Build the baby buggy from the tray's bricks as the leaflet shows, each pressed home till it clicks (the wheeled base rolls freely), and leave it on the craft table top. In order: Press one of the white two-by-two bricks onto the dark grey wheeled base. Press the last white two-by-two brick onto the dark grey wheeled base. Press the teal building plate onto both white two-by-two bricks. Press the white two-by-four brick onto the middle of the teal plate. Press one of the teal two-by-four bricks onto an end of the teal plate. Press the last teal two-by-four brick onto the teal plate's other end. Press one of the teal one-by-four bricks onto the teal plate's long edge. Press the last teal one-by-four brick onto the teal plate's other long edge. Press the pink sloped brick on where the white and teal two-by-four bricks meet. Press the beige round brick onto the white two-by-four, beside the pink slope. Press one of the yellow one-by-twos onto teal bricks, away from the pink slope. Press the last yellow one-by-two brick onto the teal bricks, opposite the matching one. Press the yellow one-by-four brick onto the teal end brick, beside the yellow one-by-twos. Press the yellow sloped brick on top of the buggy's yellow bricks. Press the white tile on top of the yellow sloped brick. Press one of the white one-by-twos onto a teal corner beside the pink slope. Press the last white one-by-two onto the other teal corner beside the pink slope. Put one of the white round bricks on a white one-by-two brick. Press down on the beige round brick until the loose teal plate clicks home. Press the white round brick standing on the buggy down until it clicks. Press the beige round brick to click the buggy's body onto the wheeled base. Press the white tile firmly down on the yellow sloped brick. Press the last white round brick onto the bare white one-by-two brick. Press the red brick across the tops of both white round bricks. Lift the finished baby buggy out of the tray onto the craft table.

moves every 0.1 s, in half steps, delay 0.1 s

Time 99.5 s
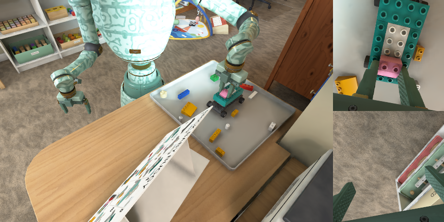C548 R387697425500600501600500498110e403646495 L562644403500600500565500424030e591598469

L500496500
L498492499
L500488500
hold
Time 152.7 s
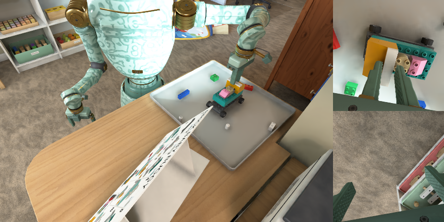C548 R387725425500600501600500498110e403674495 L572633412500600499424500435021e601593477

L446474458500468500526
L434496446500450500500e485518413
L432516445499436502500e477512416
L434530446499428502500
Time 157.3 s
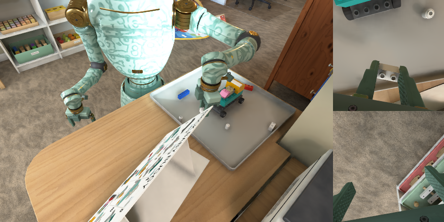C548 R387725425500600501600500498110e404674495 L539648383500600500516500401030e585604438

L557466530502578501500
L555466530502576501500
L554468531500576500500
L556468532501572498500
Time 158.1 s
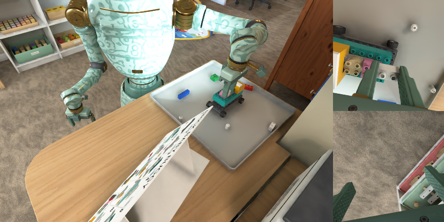C548 R387725425500600501600500498110e404674495 L562636395499600500425499434030e596601456

hold
hold
hold
L499498502500502500500
hold
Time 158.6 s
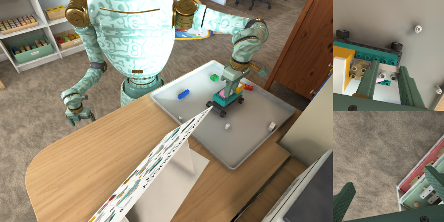C548 R387725425500600501600500498110e404674495 L563637396500600500423500436030e596601458

hold
L500500500
L500502500
L499512497500498500500
L499524497
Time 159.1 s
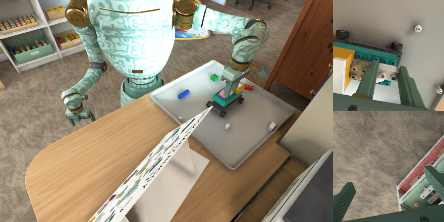C548 R387725425500600501600500498110e404674495 L563637396500600500423500436030e596601458

L501528498
L500526500
L499516502
L499510502
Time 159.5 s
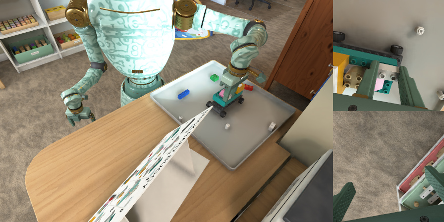C548 R387725425500600501600500498110e404674495 L563643395500600500424500435030e596603458

L497502503
L496504505
L498506504
L499506502
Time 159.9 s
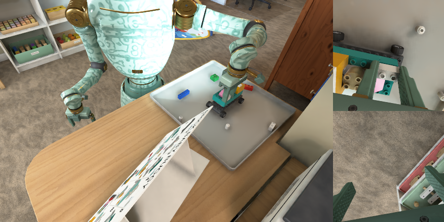C548 R387725425500600501600500498110e404674495 L563644395500600500424500435030e596603458

L499510502
L500512500
hold
hold
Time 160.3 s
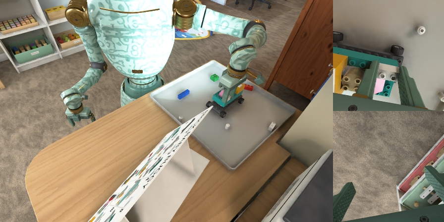C548 R387725425500600501600500498110e404674495 L563645395500600500424499435030e596603459

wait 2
L501502503
L501498503502500501510
L500498500502500501507
L500496500
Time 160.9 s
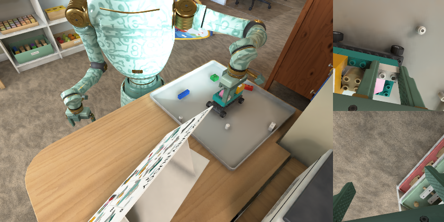C548 R387725425500600501600500498110e404674495 L563645396499600500424500435032e596603459

hold
L502496501
L504480500
L510464498498496499500
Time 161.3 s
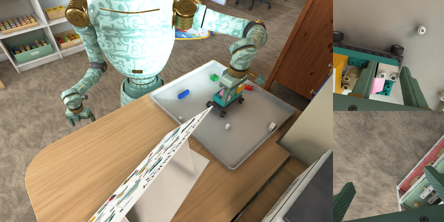C548 R387725425500600501600500498110e404674495 L563644395499600501424500435037e596603458

L524464490498478499500
L537476485499456497509
L537490483499440497500
L532500485496434498500
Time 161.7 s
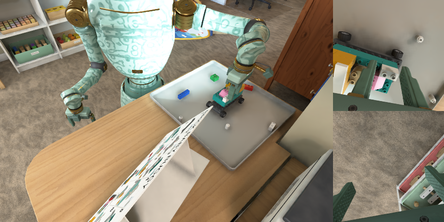C548 R387725425500600501600500498110e404674495 L568638393500600500435500424043e596601458

L531506489494432498500
L531508489494430498500
L530508486494430498500
L530510486494430498500
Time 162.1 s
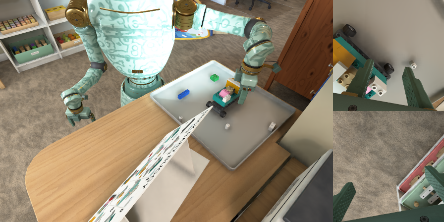C548 R387725425500600501600500498110e404674495 L575639390502600497479498402046e597600459

L527512488494432500500
L528514490494432500500
L528514490494432500500
L529514488492430499500
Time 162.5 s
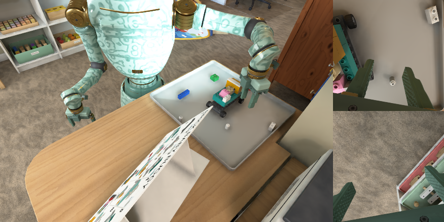C548 R387725425500600501600500498110e404674495 L581641388505600495530494405046e597600459

L527514488491430501500
L526514489491432501500
L526514489490432502500
L529514488490430502500
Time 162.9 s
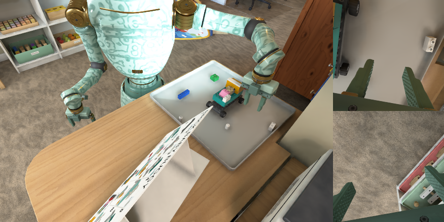C548 R387725425500600501600500498110e404674495 L587645385508599493572490432046e597601459

L529514488490430502500
L527514488490432502500
L526514489490432502500
L528514490488432502500
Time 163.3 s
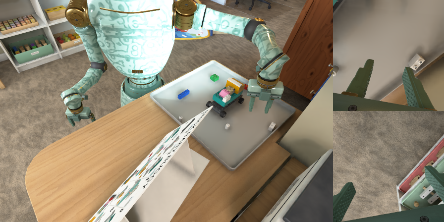C548 R387725425500600501600500498110e404674495 L593648382510599491598488483046e597601459

L528514490488432503500
L526514489488432503500
L527514488488432503500
L529514488488432503500
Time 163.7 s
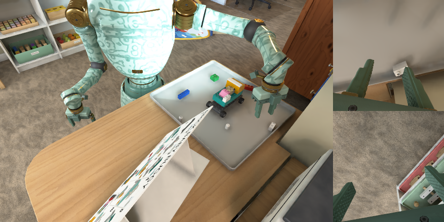C548 R387725425500600501600500498110e404674495 L598651380513599489596491528046e596602458

L531514487487432505500
L531516487487436505500
L527518488490456502500
L524516490496478500500
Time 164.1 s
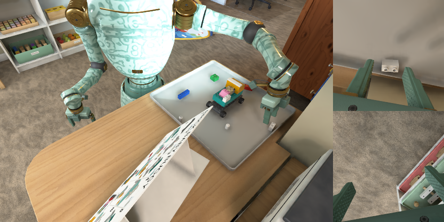C548 R387725425500600501600500498110e404674495 L606655377516598487568499573046e595604456

L513510495497492501500
L504502500
hold
hold
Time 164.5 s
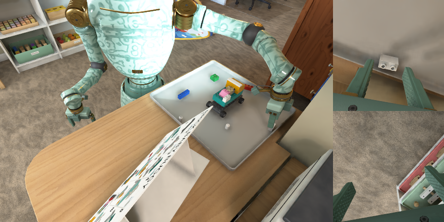C548 R387725425500600501600500498110e404674495 L608657376516598487563500577046e595604455

hold
L498512499501502498500
L498524499
L498528499500502500500
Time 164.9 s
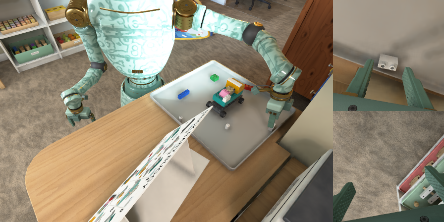C548 R387725425500600501600500498110e404674495 L608658376516598487564500577046e595604455

L500522500
L500512500
L500504500500500500473
hold
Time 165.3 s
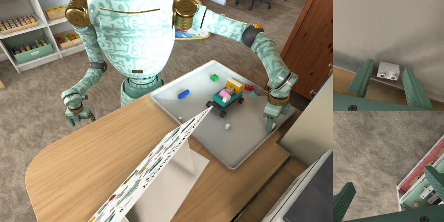C548 R387725425500600501600500498110e404674495 L608663375516598487565500576044e595606455

hold
hold
L499496502
L498480504
L493458506
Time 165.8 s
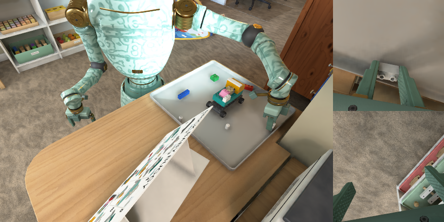C548 R387725425500600501600500498110e404674495 L608662375516598487564500576030e595605455

L471438516500502500500
L448426530500504500500
L427426543500506500500
L414428550502508501500
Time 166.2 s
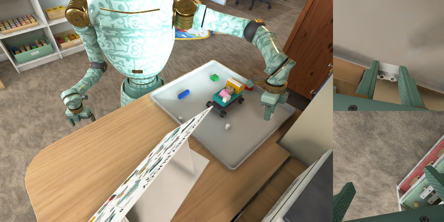C548 R387725425500600501600500498110e404674495 L600649380516598486566500575030e597602459

L408430554502510501500
L406432554502510501500
L403436555502510501500
L403446555504510502500
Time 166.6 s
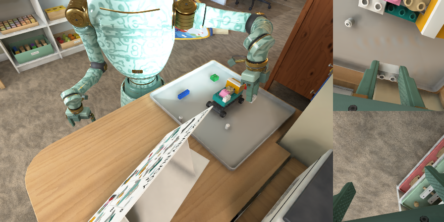C548 R387725425500600501600500498110e404674495 L581635391516597484571500570030e599597465

L402478556504510502500
L405510555502510501500
L417526547
L434528537501504503500
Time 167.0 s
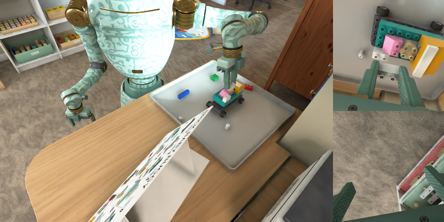C548 R387725425500600501600500498110e404674495 L560633403515597483576499565030e599596464

L459528524
L479524513
L491516505
hold
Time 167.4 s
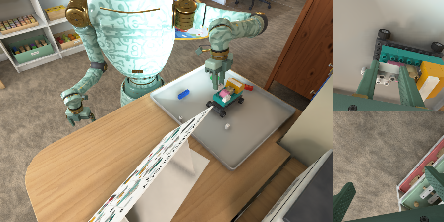C548 R387725425500600501600500498110e404674495 L554637406514598484576500565030e598597464

hold
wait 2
L499510502500502500500
L498520504502502501500
L498524504
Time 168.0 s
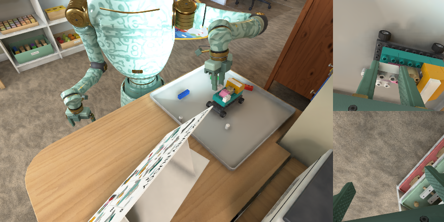C548 R387725425500600501600500498110e404674495 L554638406514598484577500564030e598597464

L499520502
L500514500
L500508500
L503504499
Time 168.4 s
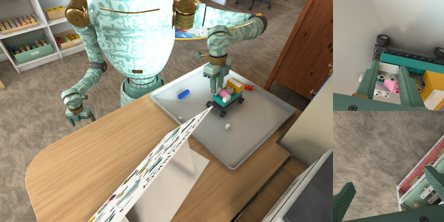C548 R387725425500600501600500498110e404674495 L554643406513598485577500564030e599598465

L503504497
L503506497
L501508498
L500508500
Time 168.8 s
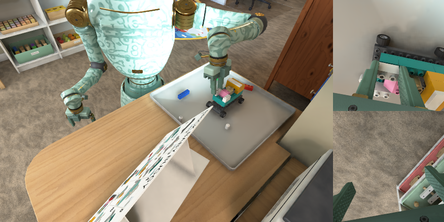C548 R387725425500600501600500498110e404674495 L554644406513598485577500564030e599598465

L500510500
hold
hold
L502504501
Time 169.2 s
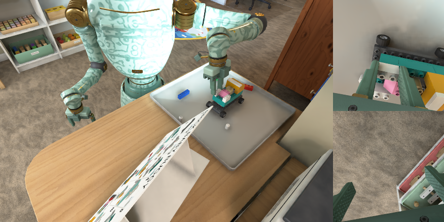C548 R387725425500600501600500498110e404674495 L554644406514598484577500564030e599599465

L501500503500500500510
L499500502500500500507
hold
hold
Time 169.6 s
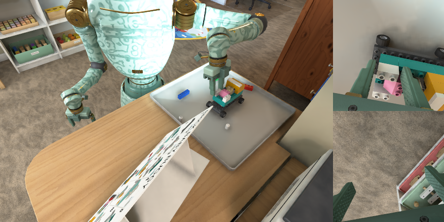C548 R387725425500600501600500498110e404674495 L554644406514598484577500564037e599599465

L500494500
L500478500
L494460498500502500500
L476458485503516499500
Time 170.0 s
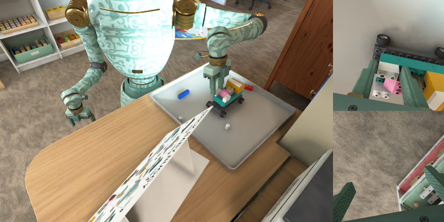C548 R387725425500600501600500498110e404674495 L554643406514598484577500564037e599598465

L457466473503534497493
L448484469506550496500e480502439
L448502469507560494500
L449518472509566495500
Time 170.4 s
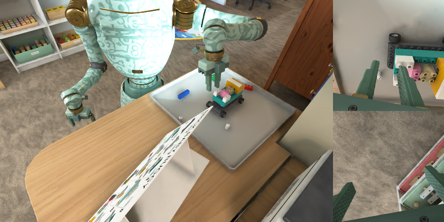C548 R387725425500600501600500498110e404674495 L547636402512598484589497546030e595598455

L451528473508566497500
L453532473508566497500
L452532475510566498500
L452532475512566498500
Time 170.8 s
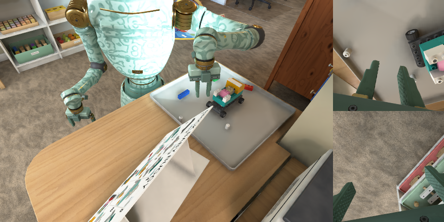C548 R387725425500600501600500498110e403674495 L536641396507599486600493499030e590603444

L454532476512566498500e463542458
L454532476511566500500
L454532476513564501500
L454532476513560501500
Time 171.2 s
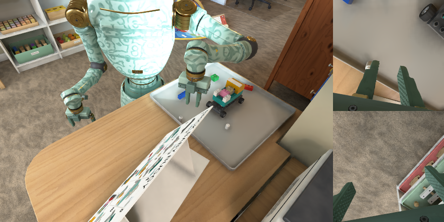C548 R387725425500600501600500498110e403674495 L526648390502600492587494452030e582611435

L457532479511552500500
L468530484506532500500
L481526490502514501500
L491516496
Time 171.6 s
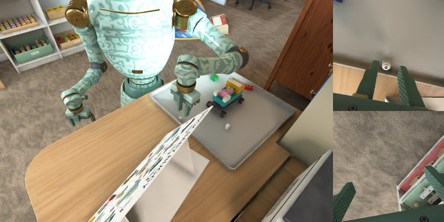C548 R387725425500600501600500498110e403674495 L518655386500600500565500424030e574617428

hold
hold
hold
L501512503
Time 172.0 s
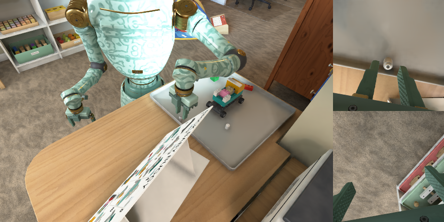C548 R387725425500600501600500498110e403674495 L516657385500600500563500422030e572619428

L503526503497498501500e498526510
L501530503e497530512
L499522502500500500500
L499514502
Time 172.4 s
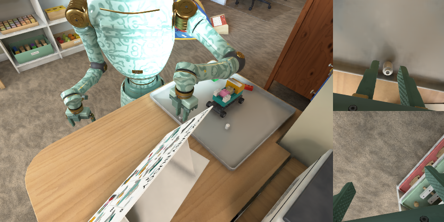C548 R387725425500600501600500498110e403674495 L517661386500600499564499423030e572623430

L502510501500500500476
hold
hold
hold
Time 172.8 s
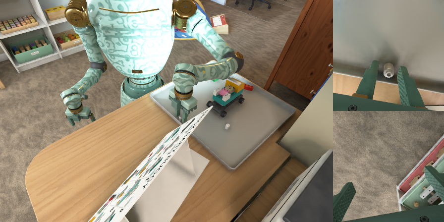C548 R387725425500600501600500498110e404674495 L516662386500600498564499423030e572624430

hold
hold
hold
hold
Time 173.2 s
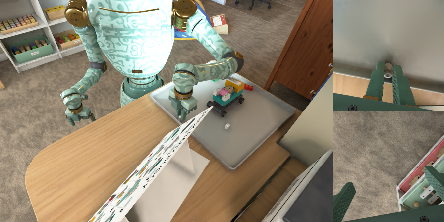C548 R387725425500600501600500498110e404674495 L516662386500600498564499423014e572624430

L503502499
L506486500
L513464505
L534440517
